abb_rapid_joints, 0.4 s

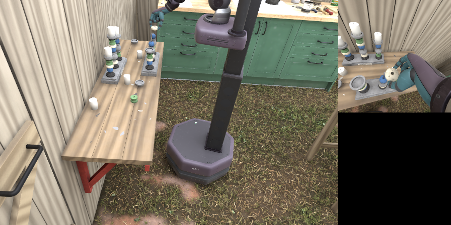R joints 1 40 -35 131 -61 -51 70, 438 -93 1062, 11 39 -91, 96 -29 0, 26, tips 14 18 124, 15 73 125, 6 45 63, -10 43 56, -22 42 51. Torso joints 879. Base. Camera -2 1367 1625, 16 -75 -64, -97 -25 6
MoveAbsJ [0.8,40.1,-34.8,131.1,-61.2,-51.0,70.2], vmax, fine, tool0;
g_MoveTo 26.0;
Set_thumb [14.5,17.9,124.4];
Set_index [14.9,72.8,125.2];
Set_middle [6.3,44.9,62.6];
Set_ring [-9.9,42.9,55.8];
Set_little [-21.8,41.6,50.7];
Set_torso [878.9];
Set_base [0.0,0.0,0.0];

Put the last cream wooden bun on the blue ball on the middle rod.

MoveAbsJ [-2.7,40.7,-32.6,131.3,-55.8,-48.8,69.3], vmax, fine, tool0;
g_MoveTo 10.6;
Set_thumb [15.2,32.6,122.1];
Set_index [16.6,58.1,122.3];
Set_middle [6.4,44.9,62.6];
Set_ring [-10.1,43.2,55.6];
Set_little [-21.1,40.8,51.3];
Set_base [0.2,0.0,0.0];
